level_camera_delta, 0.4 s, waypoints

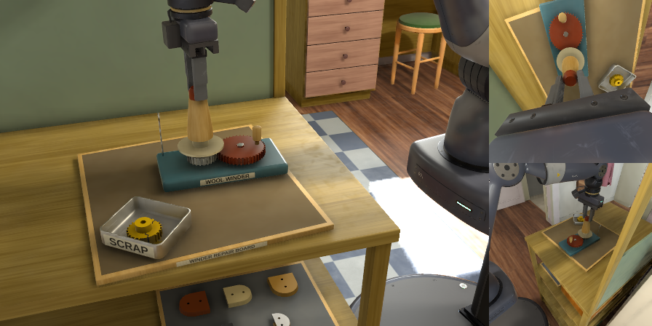R -86 329 820, 0 100 0, 37 0 -93, 28. Base. Camera 499, -1 50 87, 100 2 0

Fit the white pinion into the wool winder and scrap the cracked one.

R499500501501603500495 B500500500
